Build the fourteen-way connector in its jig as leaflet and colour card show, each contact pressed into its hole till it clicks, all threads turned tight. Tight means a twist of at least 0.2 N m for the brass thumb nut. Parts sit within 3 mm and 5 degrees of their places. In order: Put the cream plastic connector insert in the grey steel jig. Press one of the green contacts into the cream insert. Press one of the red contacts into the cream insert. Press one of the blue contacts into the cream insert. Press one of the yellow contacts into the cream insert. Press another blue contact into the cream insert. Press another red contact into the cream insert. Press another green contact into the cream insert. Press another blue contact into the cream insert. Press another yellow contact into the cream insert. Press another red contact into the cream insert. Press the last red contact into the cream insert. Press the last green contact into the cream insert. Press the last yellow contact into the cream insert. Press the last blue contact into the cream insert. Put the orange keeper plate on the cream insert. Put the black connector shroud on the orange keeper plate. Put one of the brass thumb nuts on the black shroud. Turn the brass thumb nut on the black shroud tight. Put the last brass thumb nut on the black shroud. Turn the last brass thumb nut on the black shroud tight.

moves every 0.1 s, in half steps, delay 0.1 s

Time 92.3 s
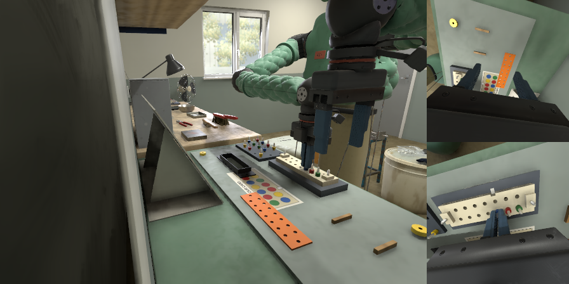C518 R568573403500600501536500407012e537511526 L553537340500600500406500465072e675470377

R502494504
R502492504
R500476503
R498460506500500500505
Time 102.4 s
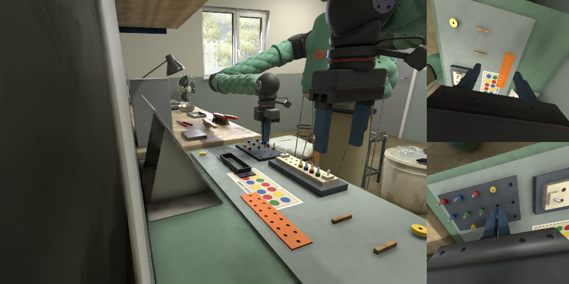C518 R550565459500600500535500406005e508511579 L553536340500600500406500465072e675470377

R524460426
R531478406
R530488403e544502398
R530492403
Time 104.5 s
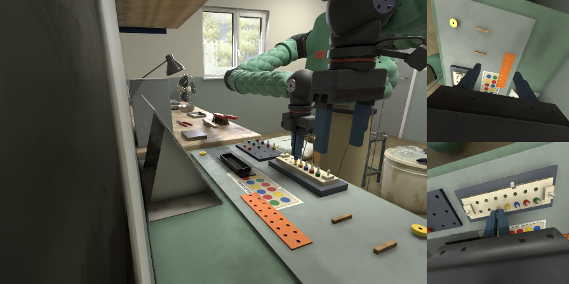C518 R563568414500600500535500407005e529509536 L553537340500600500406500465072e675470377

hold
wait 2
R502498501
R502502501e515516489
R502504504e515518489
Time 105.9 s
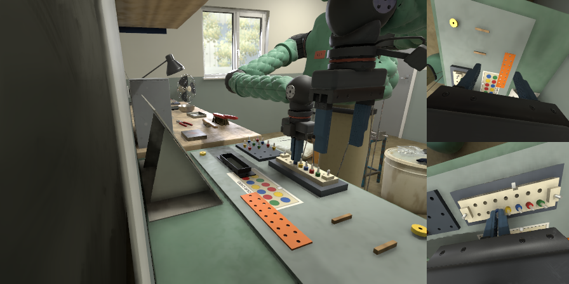C518 R563573413500600500536500407005e530512536 L553536340500600500406500465072e675470377

R502510504
R502514504
R500514503
R500512503
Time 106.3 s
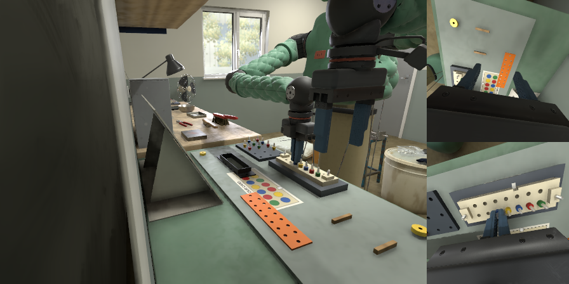C518 R564573413500600500536500407005e530513536 L553536340500600500406500465072e675470377

hold
hold
R500502503
R500496503499500502510
R500494503499500502508
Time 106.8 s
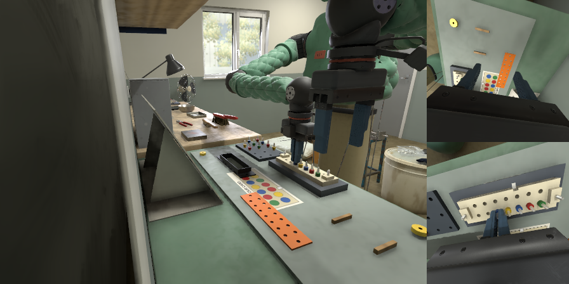C518 R563573413500600500536500407010e530512536 L553537340500600500406500465072e675470377

hold
hold
R501492506
R501476506
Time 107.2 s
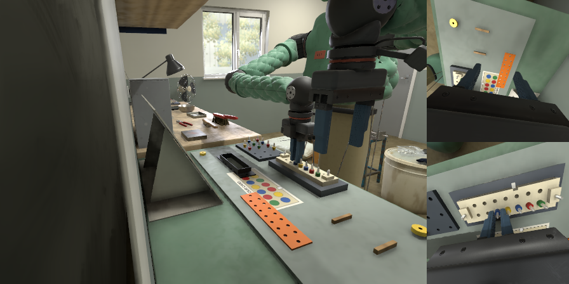C518 R563573413500600500536500407013e530512536 L553536340500600500406500465072e675470377

R501462508500500500505
R498458533
R493464564
R488480588e464510560
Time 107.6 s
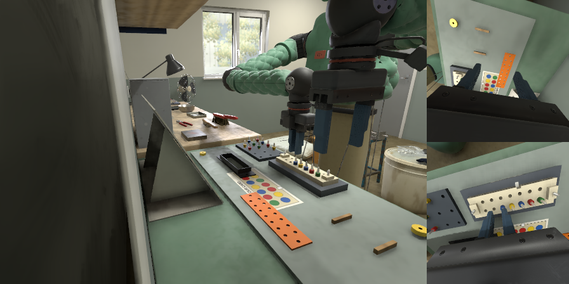C518 R563565420500600500535500406018e524509542 L553537340500600500406500465072e675470377

R488492602e463518572
R489498608e463518579
R488498605e465512579
R488500605e469512581
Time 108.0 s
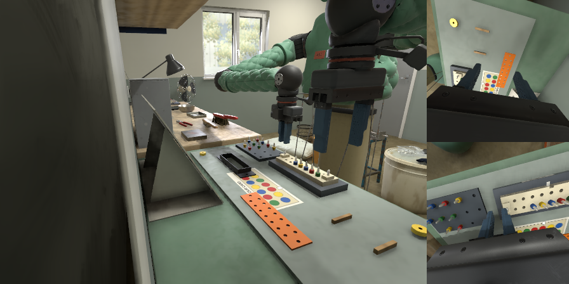C518 R560564443499600499536499407018e515512561 L553536340500600500406500465072e675470377

R488500605
R489500608
R491500602
R492510586
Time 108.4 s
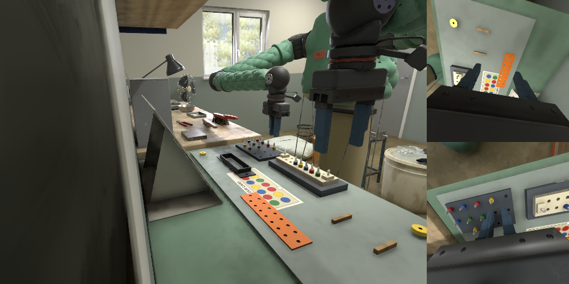C518 R557565465499600499536500407018e508512582 L553536340500600500406500465072e675470377

R493520564
R496534539
R497542518
R501544506
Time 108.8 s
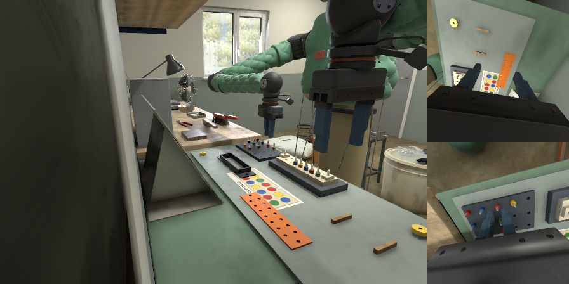C518 R556572474500600500536500407018e507515590 L553536340500600500406500465072e675470377

R500536503
R500520503
hold
hold
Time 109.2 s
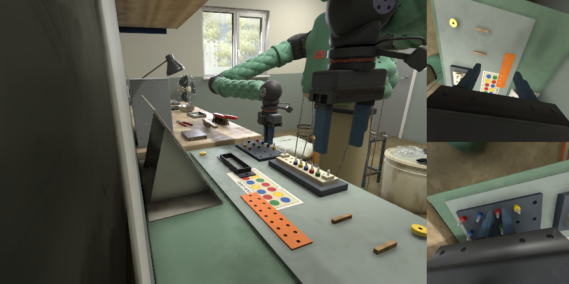C518 R556577474500600500536500407018e508518591 L553537340500600500406500465072e675470377

hold
hold
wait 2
R502498501
hold
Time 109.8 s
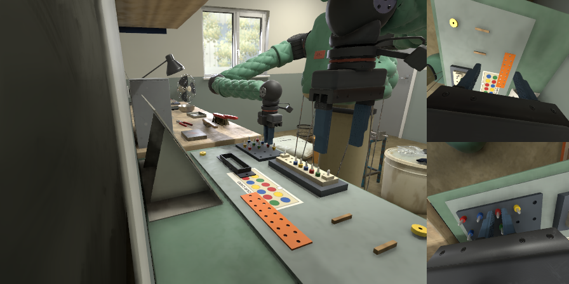C518 R556577474500600500536500407018e508518591 L553537340500600500406500465072e675470377

hold
hold
R500496503500500500482
hold
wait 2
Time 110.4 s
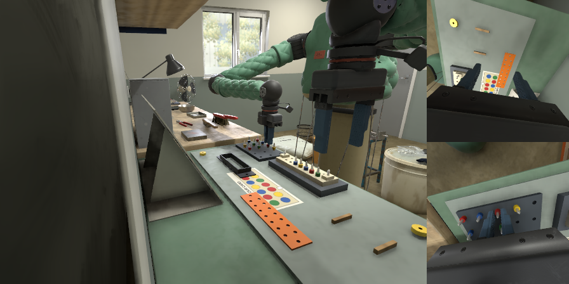C518 R556577474500600500536500407005e508518590 L553536340500600500406500465072e675470377

hold
hold
R502490504
R502474504
R502454501
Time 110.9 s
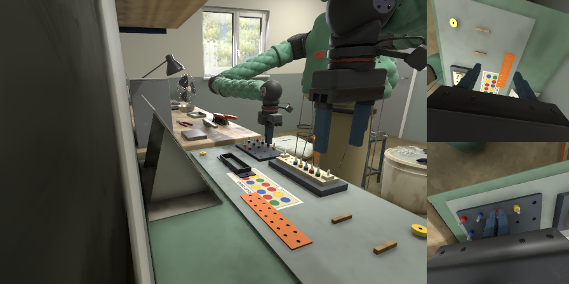C518 R556576474500600500536500407005e507517590 L553537340500600500406500465072e675470377

R501436498
R502432480
R506446447e510490438
R510466421e519496415
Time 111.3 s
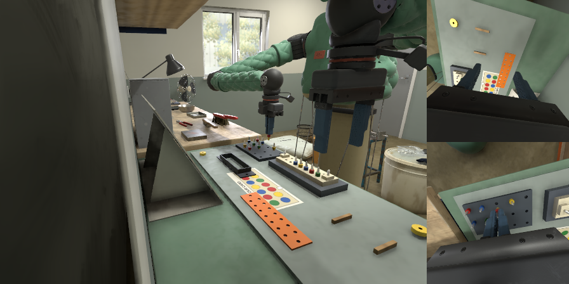C518 R556563470500600500536500407005e507511584 L553536340500600500406500465072e675470377

R511484409
R510490404
R510492404
R509492405
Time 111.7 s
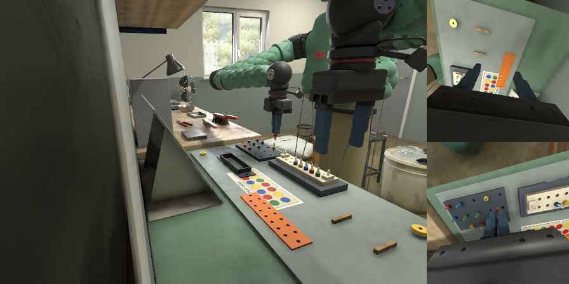C518 R559560449500600501536501407005e513509564 L553537340500600500406500465072e675470377

R510492404
R511494409
R510498411
R506508430
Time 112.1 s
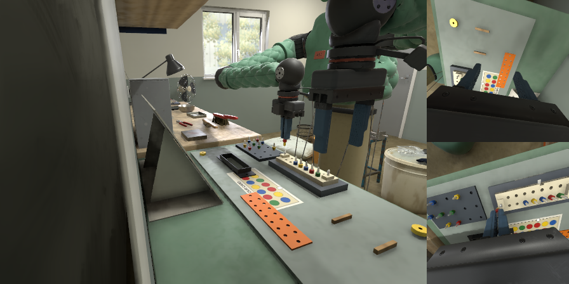C518 R561560428500600501536501407005e521507546 L553536340500600500406500465072e675470377

R504524456e537518455
R502534480
R501534496
R500526503
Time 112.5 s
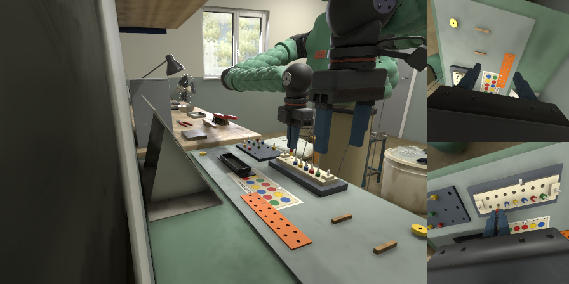C518 R561565419500600500536500407005e526510541 L553537340500600500406500465072e675470377

hold
hold
R502496501
hold
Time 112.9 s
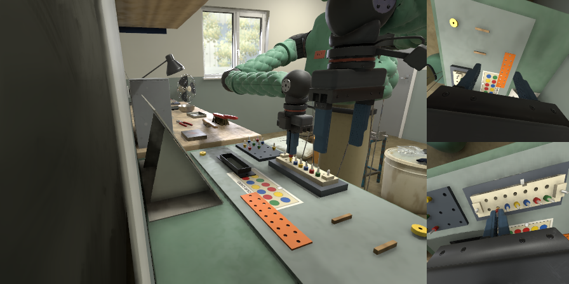C518 R561568419500600500536500407005e526510541 L553536340500600500406500465072e675470377

hold
R502498504
R502502504
R502504504
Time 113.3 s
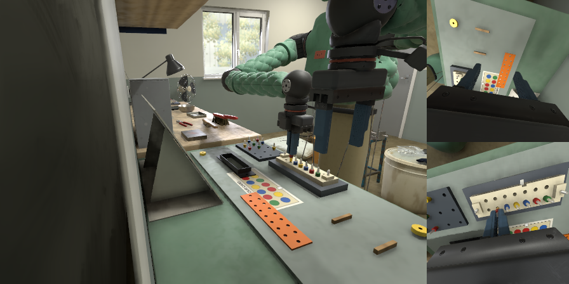C518 R562569419500600500536500407005e526511541 L553537340500600500406500465072e675470377

R500506503
R500506503
R500506503
R500506503
